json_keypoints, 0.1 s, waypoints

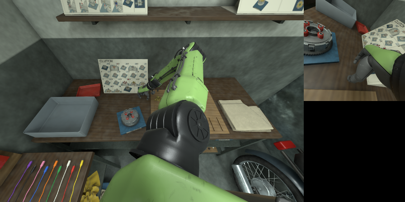R 361 -530 75, -1 2 -100, 99 12 -1, 31, tips 15 13 125, 15 74 126, 7 44 74, -10 40 66. Base. Head -66 52. Camera 80 -69 720, 25 -56 -79, -91 -41 0
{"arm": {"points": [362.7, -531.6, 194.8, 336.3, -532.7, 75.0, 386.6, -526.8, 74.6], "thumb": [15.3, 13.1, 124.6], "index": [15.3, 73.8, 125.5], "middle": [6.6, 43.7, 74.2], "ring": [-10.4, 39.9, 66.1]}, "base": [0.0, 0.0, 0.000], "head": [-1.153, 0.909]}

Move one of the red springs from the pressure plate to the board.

{"arm": {"points": [398.9, -442.0, 220.9, 379.7, -444.4, 100.6, 420.9, -439.3, 101.1], "thumb": [15.3, 20.1, 124.7], "index": [15.3, 64.2, 125.1], "middle": [6.6, 43.1, 72.7], "ring": [-10.4, 39.9, 66.2]}, "base": [-0.1, 0.0, 0.000], "head": [-1.146, 0.909]}
